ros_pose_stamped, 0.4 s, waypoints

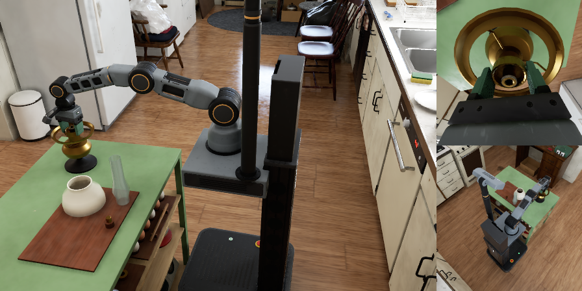R 687 64 175, 0 0 -100, 99 -11 0, 60. Base. Camera -249 1284 1017, 21 -81 -55, -97 -24 -2
pose: {position: {x: 0.6869, y: 0.0641, z: 0.1751}, orientation: {x: -0.745, y: -0.667, z: 0.002, w: 0.000}}
gripper: {position: 0.0595}
base: {forward: 0.0000, left: 0.0000, turn_left: 0.000}

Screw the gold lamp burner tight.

pose: {position: {x: 0.6874, y: 0.0646, z: 0.1740}, orientation: {x: -0.964, y: -0.267, z: 0.007, w: 0.001}}
gripper: {position: 0.0515}
